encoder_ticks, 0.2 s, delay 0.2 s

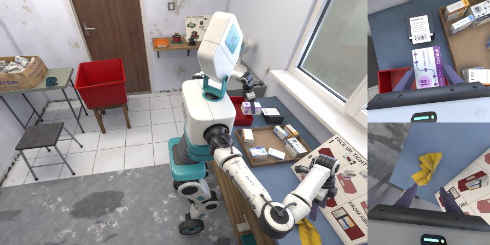R joints 91 80 -85 112 -108 95 -89, 434 -475 150, 17 -29 -94, 87 50 1, 75. L joints 68 63 -65 123 -111 86 49, 469 260 123, 37 -5 -93, -12 -99 0, 78. Torso joints 338. Base. Camera -185 -707 955, 12 72 -68, 99 -15 1
3078,2953,1082,3318,822,3132,1031,75,2825,2768,1311,3448,780,3024,2609,78,338,0,0,2048

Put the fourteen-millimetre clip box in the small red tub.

3077,2953,1082,3318,821,3132,1031,75,2776,2975,1349,3442,874,2920,2433,69,339,0,0,2048
